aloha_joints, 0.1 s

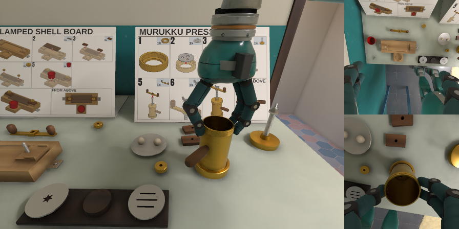R joints 77 39 -59 99 75 -97 146, 451 -76 104, 0 0 -100, 27 -96 0, 50, tips 0 -34 145, 12 34 146, -12 33 146. L joints 114 83 -69 82 -72 115 -60, 454 374 430, 0 0 -100, 0 -100 0, 126, tips 0 75 145, 12 -74 147, -12 -74 147. Torso joints 469. Base. Head 1 29. Camera 198 2 266, 88 2 -48, 2 -100 0
[1.983, 1.441, -1.206, 1.434, -1.253, 2.012, -1.049, 1.00, 0.000, 0.075, 0.145, 0.012, -0.074, 0.147, -0.012, -0.074, 0.147, 1.337, 0.685, -1.032, 1.735, 1.308, -1.695, 2.554, 0.40, 0.000, -0.034, 0.145, 0.012, 0.034, 0.146, -0.012, 0.033, 0.146, 0.469, 0.000, 0.000, 0.000, 0.022, 0.502]

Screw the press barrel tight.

[1.983, 1.440, -1.206, 1.432, -1.254, 2.012, -1.050, 1.00, 0.000, 0.075, 0.145, 0.012, -0.074, 0.147, -0.012, -0.074, 0.147, 1.320, 0.670, -1.009, 1.725, 1.288, -1.712, 2.857, 0.42, 0.000, -0.036, 0.145, 0.012, 0.036, 0.146, -0.012, 0.035, 0.146, 0.469, 0.000, 0.000, 0.000, 0.022, 0.502]
